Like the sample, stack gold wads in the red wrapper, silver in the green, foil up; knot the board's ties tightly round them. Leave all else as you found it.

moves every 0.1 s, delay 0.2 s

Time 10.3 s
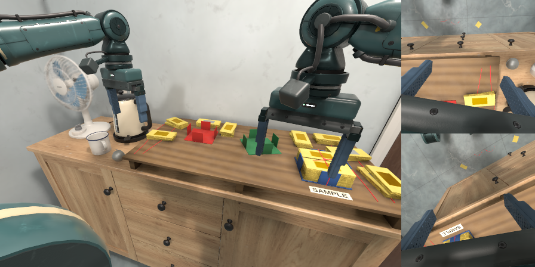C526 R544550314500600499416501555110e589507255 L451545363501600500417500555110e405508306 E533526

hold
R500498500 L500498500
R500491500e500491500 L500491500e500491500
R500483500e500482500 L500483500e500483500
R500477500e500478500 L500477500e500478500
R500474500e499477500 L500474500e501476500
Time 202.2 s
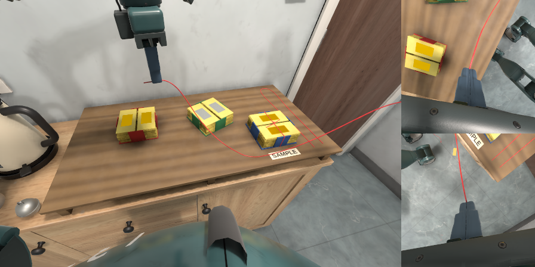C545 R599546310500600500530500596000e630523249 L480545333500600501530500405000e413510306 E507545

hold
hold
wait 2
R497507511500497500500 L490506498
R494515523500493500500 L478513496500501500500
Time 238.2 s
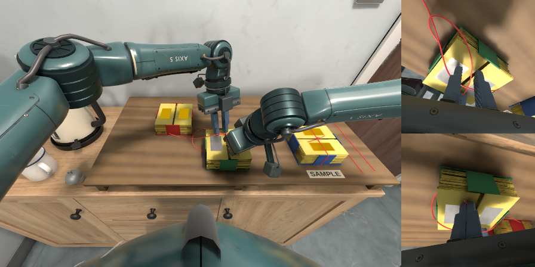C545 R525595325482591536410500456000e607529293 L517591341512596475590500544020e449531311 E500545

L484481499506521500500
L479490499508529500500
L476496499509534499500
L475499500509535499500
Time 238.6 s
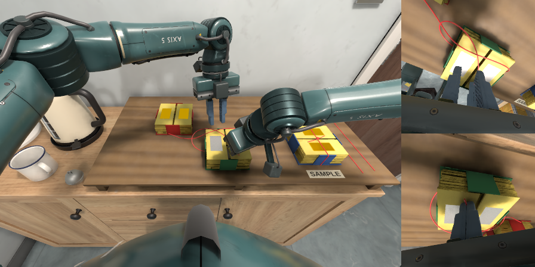C545 R525595325482591536410500456000e607529293 L512581340507598479597497522027e446525311 E500545

L475501500510535500500
L476503501510535500500
L478504502508535500500
L481506502505536499500
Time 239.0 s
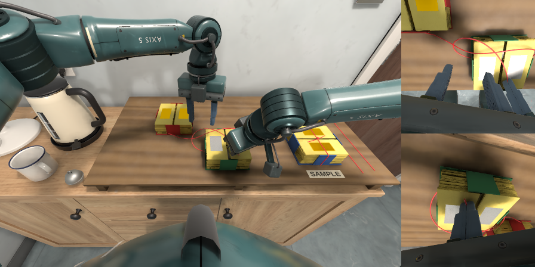C545 R525595325482591536410500456000e607529293 L501581340501600493595497469050e436523310 E500545

L482508501502536499500
L482510501500536500500e484504497
L483512502499537500500e487506498
L485512503499537500500
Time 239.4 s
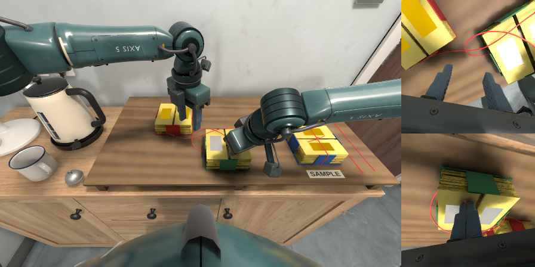C545 R525595325482591536410500456000e607529293 L494583341500600500570500429050e426524308 E500545

L485513503500536500500
L485513503500534500500
L489510502500526500500
L495504501500513500500
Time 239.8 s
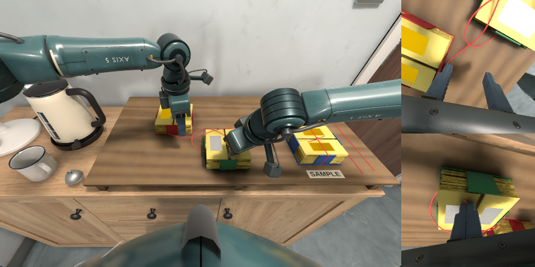C545 R525595325482591536410500456000e607529293 L486589342500600500516500401050e420528307 E500545

hold
hold
L504500504500509500468
L508500508500520501500
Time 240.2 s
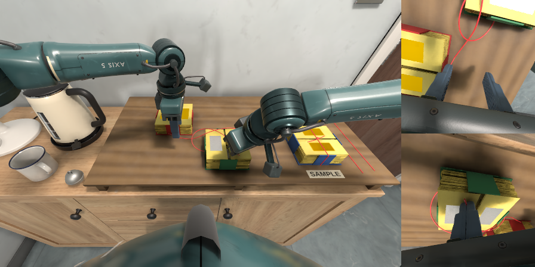C545 R525595325482591536410500456000e607529293 L484591343500600500499500400050e418530307 E500545

L510500509500524501500
L509502509500523500500
L505512506500514500500
L502523502500505500500
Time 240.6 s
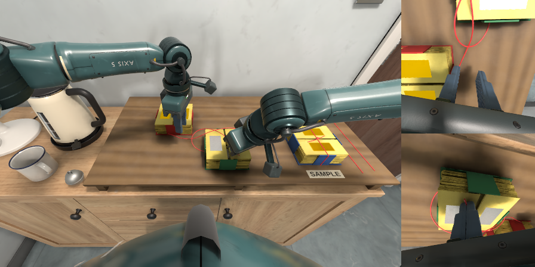C545 R525595325482591536410500456000e607529293 L487591346500600500471500404022e422530308 E500545

L500531500
L499533500
L500528499
L500519500
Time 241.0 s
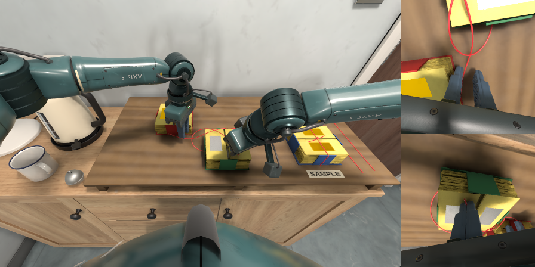C545 R525595325482591536410500456000e607529293 L488600347500600500463500407018e424535309 E500545

L500509500
L500506500500500500483
hold
hold
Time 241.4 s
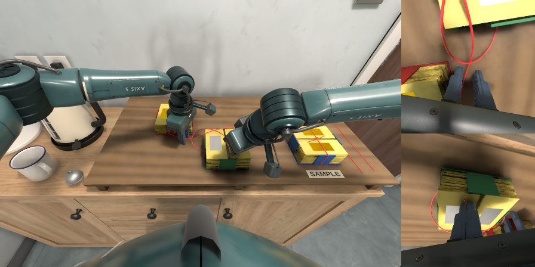C545 R525595325482591537410500456000e607529294 L488607347500600500463500407018e424539310 E500545

hold
L499504500
L499495496500498500500
L500483491500495500500
